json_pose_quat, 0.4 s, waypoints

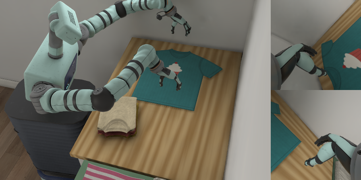R 626 -27 186, -1 0 -100, 99 -12 -1, 62, tips 13 3 105, 18 76 106, 4 78 105. L 640 372 191, -1 0 -100, -99 13 1, 62, tips 13 -3 105, 18 -76 106, 4 -78 105. Base. Camera 724 -1027 1211, -17 67 -72, 98 18 -7
{"right": {"position": [0.626, -0.027, 0.186], "rotation": [0.001, -0.750, -0.662, 0.003], "gripper": 0.062, "thumb": [0.013, 0.003, 0.105], "index": [0.018, 0.076, 0.106], "middle": [0.004, 0.078, 0.105]}, "left": {"position": [0.640, 0.372, 0.191], "rotation": [0.004, 0.659, -0.752, -0.001], "gripper": 0.062, "thumb": [0.013, -0.003, 0.105], "index": [0.018, -0.076, 0.106], "middle": [0.004, -0.078, 0.105]}, "base": [0.000, 0.000, 0.000]}

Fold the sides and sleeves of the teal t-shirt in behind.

{"right": {"position": [0.655, 0.009, 0.113], "rotation": [0.000, -0.754, -0.656, 0.000], "gripper": 0.064, "thumb": [0.013, 0.002, 0.105], "index": [0.018, 0.077, 0.106], "middle": [0.004, 0.077, 0.105]}, "left": {"position": [0.694, 0.387, 0.113], "rotation": [0.000, 0.655, -0.756, 0.001], "gripper": 0.063, "thumb": [0.013, -0.003, 0.104], "middle": [0.004, -0.077, 0.105]}}
